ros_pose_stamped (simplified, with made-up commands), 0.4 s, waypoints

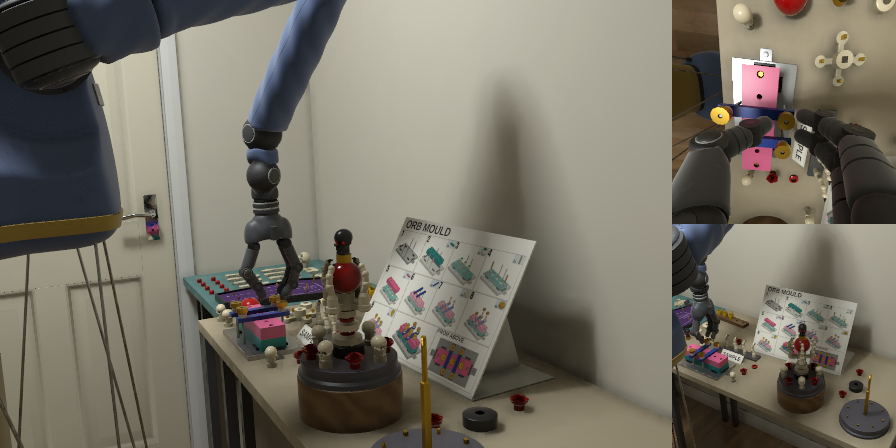R 510 107 114, 2 0 -100, 100 5 2, 29, tips 0 -27 176, 15 25 178, -15 25 178. Base. Camera 53 -1442 505, 37 92 -15, 92 -38 -5
pose: {position: {x: 0.5097, y: 0.1073, z: 0.1144}, orientation: {x: 0.690, y: 0.724, z: 0.007, w: 0.004}}
gripper: {position: 0.0294}
thumb: {thumb_x: 0.0000, thumb_y: -0.0268, thumb_z: 0.1763}
index: {index_x: 0.0152, index_y: 0.0251, index_z: 0.1782}
middle: {middle_x: -0.0152, middle_y: 0.0252, middle_z: 0.1779}
base: {forward: 0.0000, left: 0.0000, turn_left: 0.000}

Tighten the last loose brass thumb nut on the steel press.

pose: {position: {x: 0.5099, y: 0.1067, z: 0.1023}, orientation: {x: 0.673, y: 0.739, z: 0.007, w: 0.004}}
gripper: {position: 0.0295}
thumb: {thumb_x: 0.0000, thumb_y: -0.0269, thumb_z: 0.1763}
index: {index_x: 0.0152, index_y: 0.0250, index_z: 0.1783}
middle: {middle_x: -0.0152, middle_y: 0.0246, middle_z: 0.1778}
